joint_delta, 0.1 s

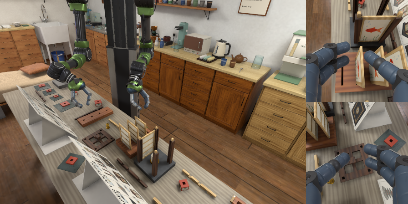R joints -4 4 96 58 -95 39, 549 -30 251, 51 51 -69, 71 -71 0, 21, tips 0 -20 145, 12 18 147, -12 19 147. L joints 2 -18 117 9 -41 112, 506 292 251, 51 51 -69, 71 -71 0, 21, tips 0 19 145, 12 -18 147, -12 -18 147. Torso joints 779. Base. Camera 1295 452 795, -84 -11 -54, -15 99 4

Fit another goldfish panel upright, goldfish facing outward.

R497501499498502502499t500500500m500499500 L504501498506500494500t500500500i500500500m500500500 B498479507
